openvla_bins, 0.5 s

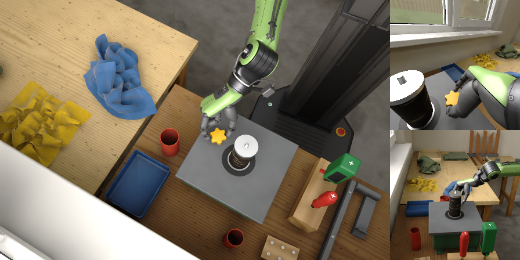R 58 12 893, 5 78 62, -99 13 -10, 27, tips 15 16 124, 15 72 126, 6 45 63, -10 42 56. Base. Camera 1775, 4 -37 -93

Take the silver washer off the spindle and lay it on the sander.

135 109 68 127 136 148 128 128 119 128 128 140 128 128 127 136 128 127 135 128 128 128
